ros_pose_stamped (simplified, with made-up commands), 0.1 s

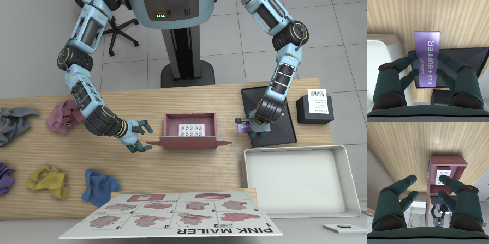R 585 -125 1029, 8 34 -94, -100 4 -7, 42, tips 19 -29 131, 19 29 131, -19 29 131, -19 -29 131. L 531 300 916, 0 0 -100, -100 -1 0, 35, tips 19 25 130, 19 -27 131, -19 -26 131, -19 25 131. Base. Camera 745 79 1793, -27 -8 -96, 3 100 -9
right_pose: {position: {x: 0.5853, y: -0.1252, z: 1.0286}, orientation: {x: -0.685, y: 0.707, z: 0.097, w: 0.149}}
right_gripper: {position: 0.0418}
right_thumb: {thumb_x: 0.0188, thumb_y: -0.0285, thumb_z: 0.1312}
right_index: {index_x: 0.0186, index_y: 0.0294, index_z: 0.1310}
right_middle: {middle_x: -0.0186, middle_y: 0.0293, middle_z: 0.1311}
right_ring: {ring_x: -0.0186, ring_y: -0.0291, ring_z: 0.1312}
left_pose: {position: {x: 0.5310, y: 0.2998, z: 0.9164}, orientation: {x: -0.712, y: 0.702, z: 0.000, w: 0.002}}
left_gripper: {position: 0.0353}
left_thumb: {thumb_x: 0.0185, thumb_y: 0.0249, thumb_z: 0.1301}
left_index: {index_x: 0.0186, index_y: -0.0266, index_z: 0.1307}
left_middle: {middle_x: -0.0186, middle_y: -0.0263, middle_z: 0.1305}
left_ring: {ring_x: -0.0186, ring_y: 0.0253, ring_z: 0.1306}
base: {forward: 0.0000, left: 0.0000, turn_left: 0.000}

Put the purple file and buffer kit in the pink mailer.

right_pose: {position: {x: 0.5854, y: -0.1253, z: 1.0286}, orientation: {x: -0.685, y: 0.707, z: 0.096, w: 0.149}}
right_gripper: {position: 0.0423}
right_thumb: {thumb_x: 0.0188, thumb_y: -0.0287, thumb_z: 0.1312}
right_index: {index_x: 0.0186, index_y: 0.0299, index_z: 0.1317}
right_middle: {middle_x: -0.0186, middle_y: 0.0295, middle_z: 0.1310}
right_ring: {ring_x: -0.0186, ring_y: -0.0294, ring_z: 0.1312}
left_pose: {position: {x: 0.5248, y: 0.2117, z: 0.9154}, orientation: {x: -0.706, y: 0.708, z: 0.002, w: -0.002}}
left_gripper: {position: 0.0204}
left_thumb: {thumb_x: 0.0185, thumb_y: 0.0115, thumb_z: 0.1261}
left_index: {index_x: 0.0186, index_y: -0.0039, index_z: 0.1230}
left_middle: {middle_x: -0.0186, middle_y: -0.0037, middle_z: 0.1231}
left_ring: {ring_x: -0.0186, ring_y: 0.0037, ring_z: 0.1232}
